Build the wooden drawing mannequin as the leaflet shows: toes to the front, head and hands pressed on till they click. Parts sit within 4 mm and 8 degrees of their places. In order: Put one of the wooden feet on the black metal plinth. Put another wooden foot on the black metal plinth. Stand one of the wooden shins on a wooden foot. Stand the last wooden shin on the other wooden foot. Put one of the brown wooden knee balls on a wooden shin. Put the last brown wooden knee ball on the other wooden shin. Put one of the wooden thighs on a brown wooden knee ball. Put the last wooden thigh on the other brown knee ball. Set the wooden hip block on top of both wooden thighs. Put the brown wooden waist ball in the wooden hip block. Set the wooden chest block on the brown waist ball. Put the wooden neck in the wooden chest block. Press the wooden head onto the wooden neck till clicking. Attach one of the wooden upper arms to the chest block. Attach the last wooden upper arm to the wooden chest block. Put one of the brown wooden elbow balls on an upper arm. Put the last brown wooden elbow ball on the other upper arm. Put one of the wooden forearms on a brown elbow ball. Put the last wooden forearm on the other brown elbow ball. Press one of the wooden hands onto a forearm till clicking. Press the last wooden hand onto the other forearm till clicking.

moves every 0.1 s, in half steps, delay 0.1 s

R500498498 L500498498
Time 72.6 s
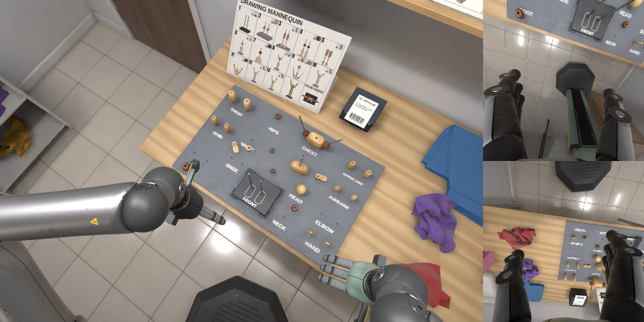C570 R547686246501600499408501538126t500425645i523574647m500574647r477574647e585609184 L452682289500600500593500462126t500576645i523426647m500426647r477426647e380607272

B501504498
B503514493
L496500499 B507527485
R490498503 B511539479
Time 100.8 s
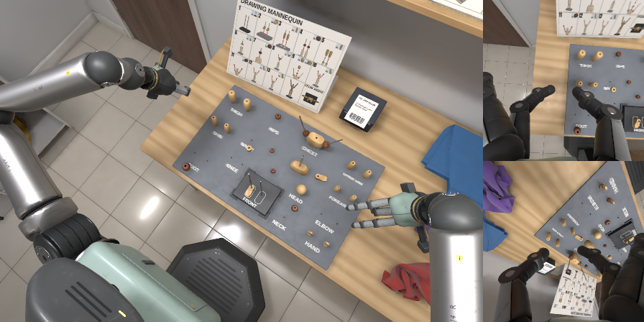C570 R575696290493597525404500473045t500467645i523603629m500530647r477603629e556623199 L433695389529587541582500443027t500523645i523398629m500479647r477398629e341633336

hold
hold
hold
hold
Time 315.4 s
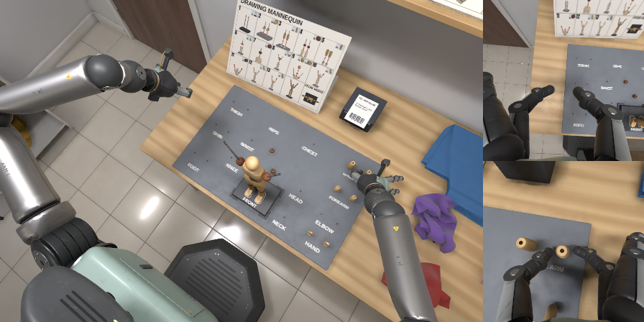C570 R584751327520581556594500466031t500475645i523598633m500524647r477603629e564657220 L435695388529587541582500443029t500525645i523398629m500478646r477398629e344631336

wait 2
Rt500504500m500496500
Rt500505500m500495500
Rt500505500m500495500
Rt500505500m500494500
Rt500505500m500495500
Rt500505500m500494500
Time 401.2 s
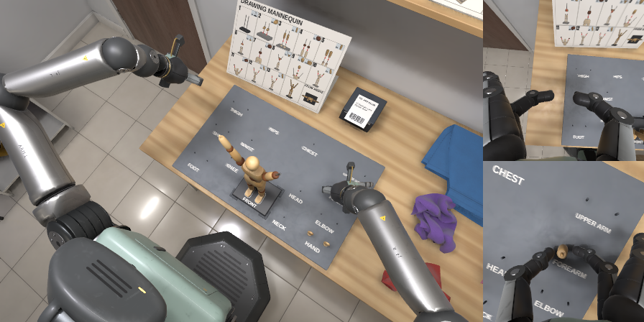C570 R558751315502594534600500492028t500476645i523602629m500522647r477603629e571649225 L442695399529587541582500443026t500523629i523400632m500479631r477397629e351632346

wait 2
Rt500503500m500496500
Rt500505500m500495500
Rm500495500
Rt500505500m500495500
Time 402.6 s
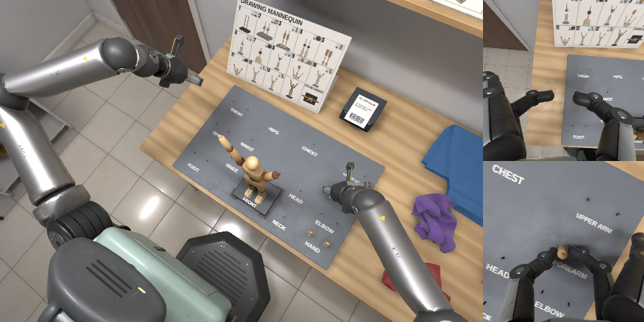C570 R558751315503594534600500492011t500484644i523598633m500513646r477599632e571649225 L442695399529587541582500443026t500523629i523400632m500479631r477397629e351632346

Rt500512495i500494505r500494505
Ri500493505r500493505
R499492498i500493504r500494504
R499482498i500493504
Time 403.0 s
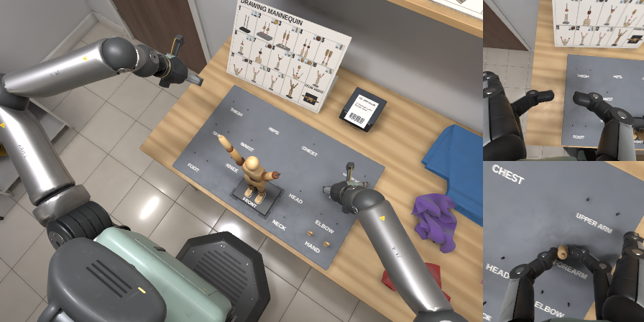C570 R558751315503594534600500492011t500484644i523592637m500513646r477592638e571649225 L442695399529587541582500443026t500523629i523400632m500479631r477397629e351632346

R496464498i500493504r500496502
R491446494501500502500i500493504r500496503
R479426490502500503500i500493504r500495503
R465414485505498507500e494464467
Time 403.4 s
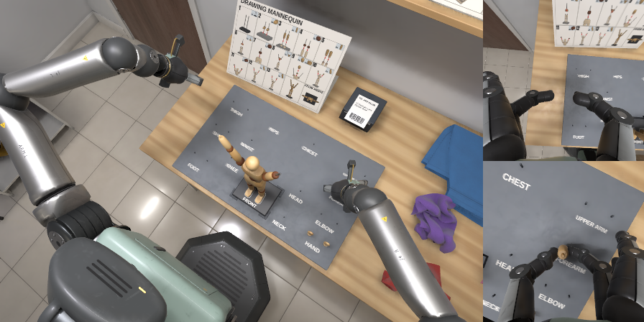C570 R558744315502594535600501492011t500484644i523584642m500513646r477587641e571646222 L442695399529587541582500443026t500523629i523400632m500479631r477397629e351632346

R458408481507498510500r500501499e493462459
R455406480507498510500r500500499e493468459
R452404480505498511500i500499500r500499500e494476463
R452404480505498511500e493478466
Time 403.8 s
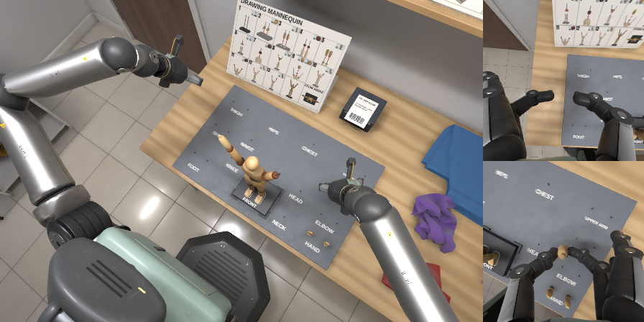C570 R548722311496592540599508493011t500484644i523579645m500513646r477584642e569638211 L442695399529587541582500443026t500523629i523400632m500479631r477397629e351632346

R453406481506498508500i500499500r500495502e491476470
R453406481506500508500e490474471
R452406480504500509500e487474475
R452404480504498509500e487474477
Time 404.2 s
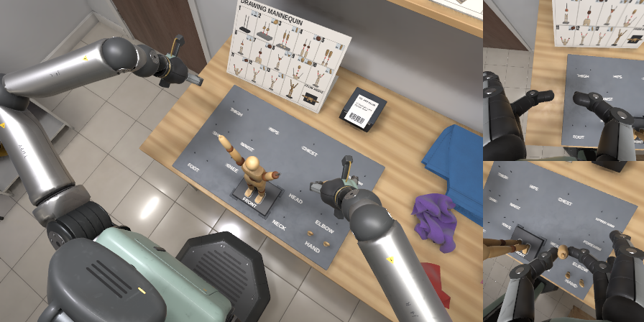C570 R539704308490590543599514494011t500484644i523578645m500513646r477580644e568634205 L442695399529587541582500443026t500523629i523400632m500479631r477397629e351632346

R452406480506498508500e487474477
R452406480506498508500
R452404480504498509500
R452404480505500511500
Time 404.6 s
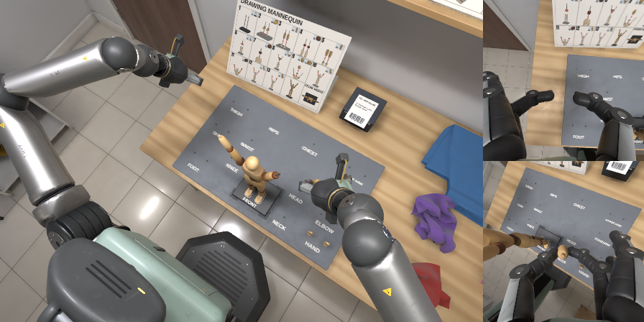C570 R527681303484587547598521496011t500484644i523578645m500513646r477579644e564627198 L442695399529587541582500443026t500523629i523400632m500479631r477397629e351632346

R453404481505500511500
R455406480507498510500e481474486
R456414482507498510500
R457424484506500508500
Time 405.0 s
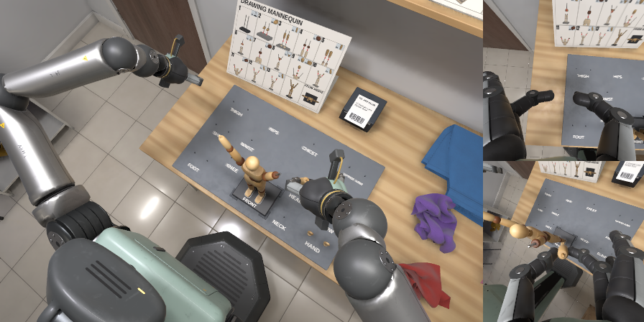C570 R518663300478584550596527496011t500484644i523578645m500513646r477579644e561623195 L442695399529587541582500443026t500523629i523400632m500479631r477397629e351632346

R466450489503500508500
R476484497
R487504499
hold
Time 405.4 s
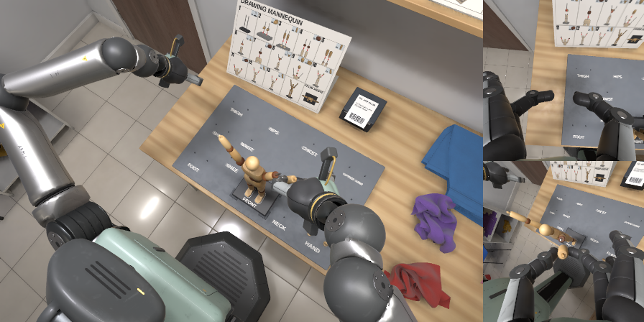C570 R511652298474581552595532497011t500484644i523578645m500513646r477579644e559620194 L442695399529587541582500443026t500523629i523400632m500479631r477397629e351632346

R499500498501500502500
hold
hold
R496498505501500497500
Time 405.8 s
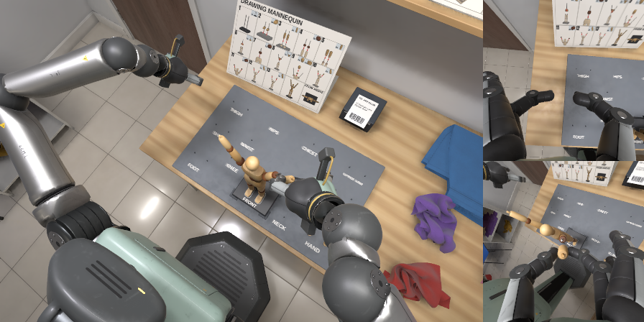C570 R510653298474581553595533497011t500484644i523578645m500513646r477579644e560621194 L442695399529587541582500443026t500523629i523400632m500479631r477397629e351632346

R495500513
R494502519502502496500
R494504516502502496500
R494508509
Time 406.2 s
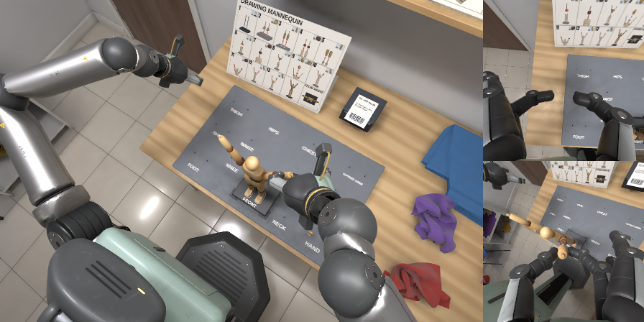C570 R509653301476581553595530497011t500484644i523578645m500513646r477579644e559618198 L442695399529587541582500443026t500523629i523400632m500479631r477397629e351632346

R496510501
R494514499
R494516502
R492522503
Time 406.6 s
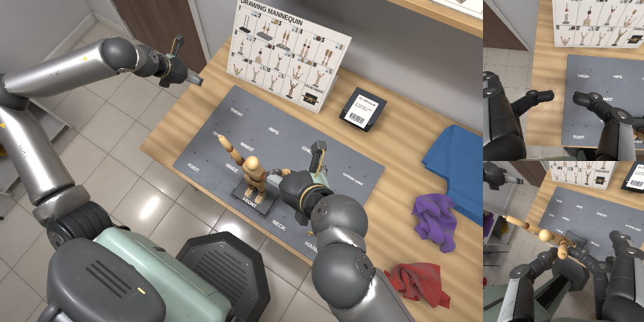C570 R508656302476581554595530497011t500484644i523578645m500513646r477579644e560619199 L442695399529587541582500443026t500523629i523400632m500479631r477397629e351632346

R491526504
R492524503
R494516502e499498506
R494508499
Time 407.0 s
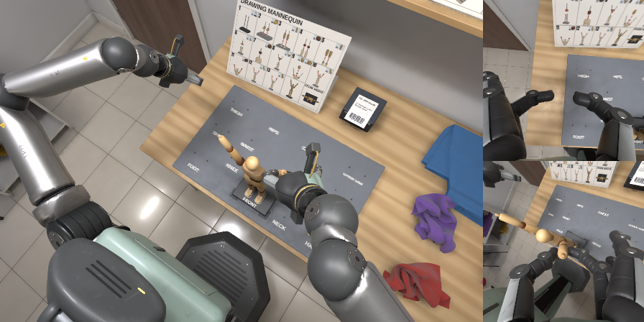C570 R507662304476581553595530497011t500484644i523578645m500513646r477579644e560620200 L442695399529587541582500443026t500523629i523400632m500479631r477397629e351632346

hold
hold
R501498497
hold
hold
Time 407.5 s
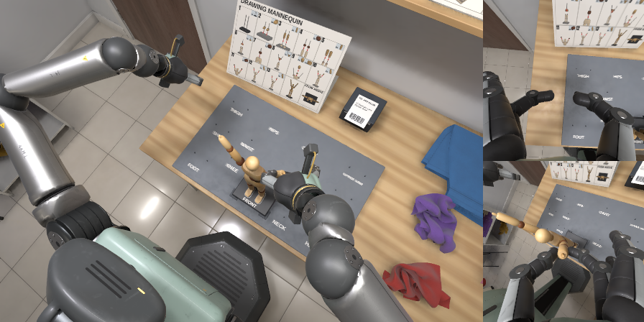C570 R506662304476581554595530497013t500484645i523578645m500514647r477579644e560620200 L442695399529587541582500443026t500523629i523400632m500479631r477397629e351632346

Rt500506498m500490496
Rt500501500m500499500
Rt500499500m500501500
hold
Rt500499500m500500499
Rt500499500m500500499
Rt500495500i500502499m500504500r500502499
Rt500493500i500512493m500506500r500512494
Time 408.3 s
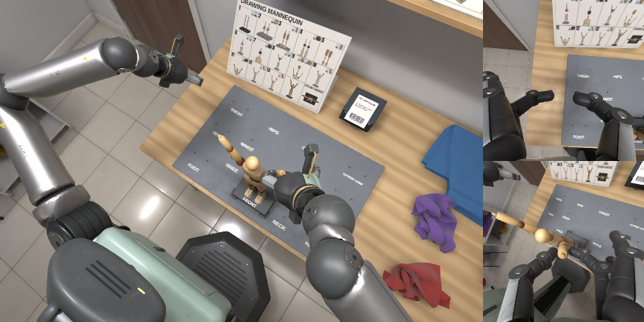C570 R506662304476581554595530497016t500482645i523578645m500515646r477579644e560620200 L442695399529587541582500443026t500523629i523400632m500479631r477397629e351632346

Rt500495500i500517491r500514492
Rt500498500i500516490m500503500r500514492
Ri500514490r500513491
Ri500505495r500510492
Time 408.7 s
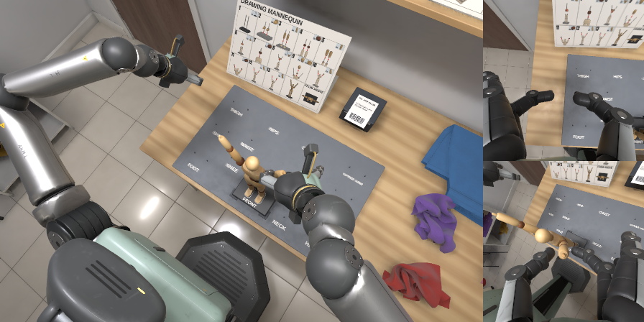C570 R506662304476581554595530497026t500477645i523595636m500521646r477594636e560620200 L442695399529587541582500443026t500523629i523400632m500479631r477397629e351632346

Ri500508493
Rr500503497
R500496493i500507494r500503498
R501490484i500504496r500503498
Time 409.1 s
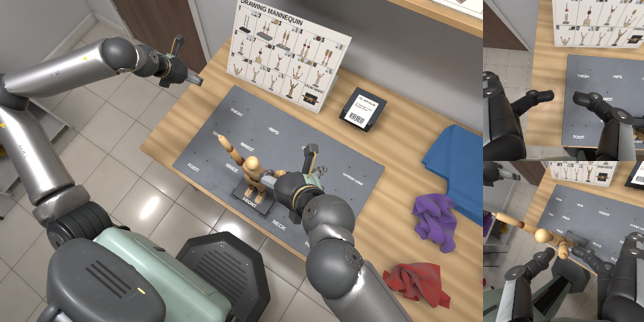C570 R506662304476581554595530497026t500477645i523599632m500521646r477599633e560620200 L442695399529587541582500443026t500523629i523400632m500479631r477397629e351632346

R506484469499502498500i500504497r500504496
R510482454496506498500i500501499r500502498
R514498454492514498500i500501499r500503498
R519524465487526499500r500503498
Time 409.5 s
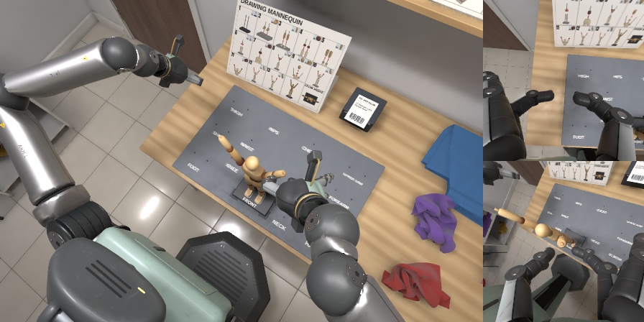C570 R508659297479582553595529493026t500477645i523603629m500521646r477600632e560621194 L442695399529587541582500443026t500523629i523400632m500479631r477397629e351632346

R522544475484532499500
R522550482484532499500
R520550484483532500500e493486515
R522550482483534500500r500501499
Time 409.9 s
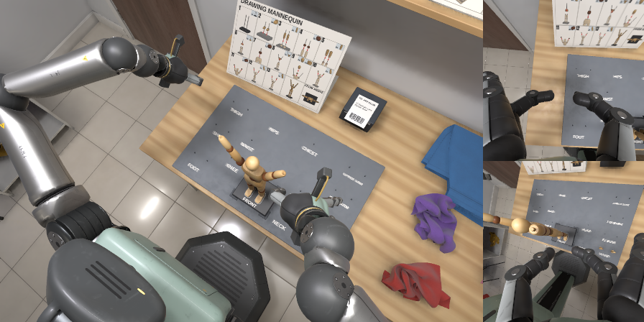C570 R513667292490587548592527471026t500477645i523603629m500521646r477602630e560620195 L442695399529587541582500443026t500523629i523400632m500479631r477397629e351632346

R521550481484534501500
R522550482485532503500
R523550484483532504500
R522550482483532504500
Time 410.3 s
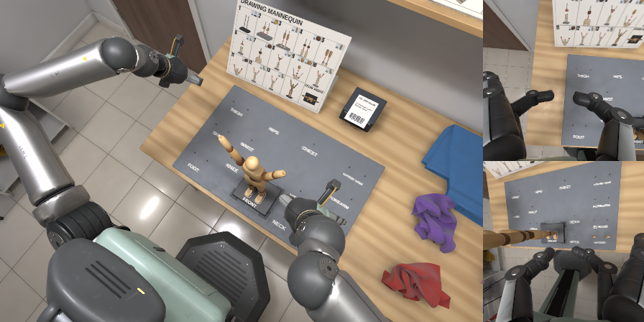C570 R518679289500592538581523446026t500477645i523603629m500521646r477601630e559619198 L442695399529587541582500443026t500523629i523400632m500479631r477397629e351632346

R522550482485534506500e504502519
R522548482486534507500e498496511
R522548482488532508500e496494508
R523548484488532508500
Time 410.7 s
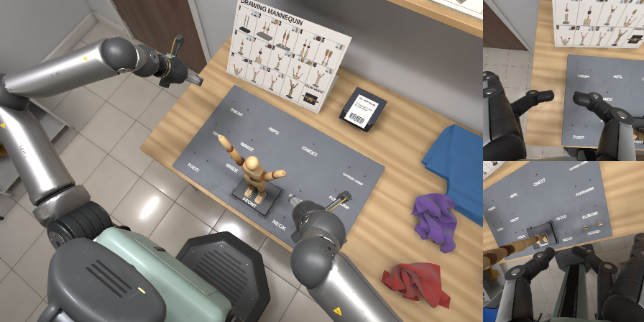C570 R524691285503597525561518423026t500477645i523603629m500521646r477601630e559618202 L442695399529587541582500443026t500523629i523400632m500479631r477397629e351632346

R523548484487534509500
R523548484488534511500
R525548483491532511500
R525548483491532511500
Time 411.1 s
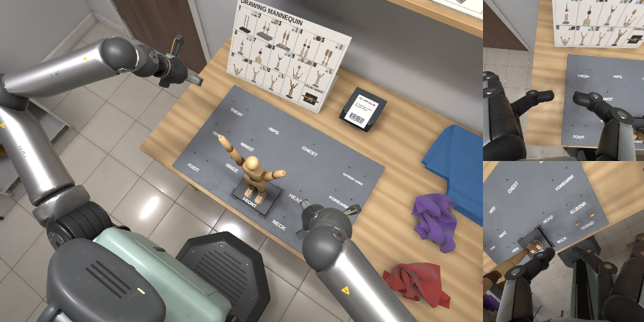C570 R529702281501599515538514409026t500477645i523603629m500521646r477601631e563623204 L442695399529587541582500443026t500523629i523400632m500479631r477397629e351632346

R524548481492534513500
R522548482492534513500
R525548483493534515500
R525548483495532513500e513532484
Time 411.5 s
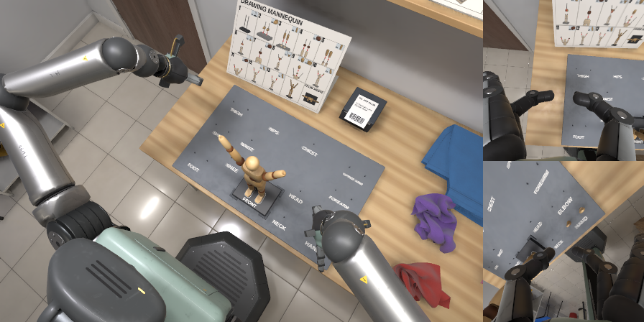C570 R534712278496599510516511402026t500477645i523603629m500521646r477601631e566629203 L442695399529587541582500443026t500523629i523400632m500479631r477397629e351632346

R524548481495532513500
R524546481496534515500
R522546482497534514500
R525546483499532513500
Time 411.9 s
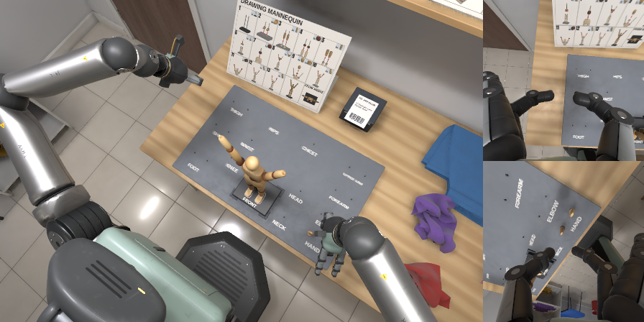C570 R539724274485599508486506401026t500477645i523603629m500521646r477601631e569640197 L442695399529587541582500443026t500523629i523400632m500479631r477397629e351632346

R524546481500532514500
R524548481500534514500
R522546482500534514500
R524546481501534516500e499554460
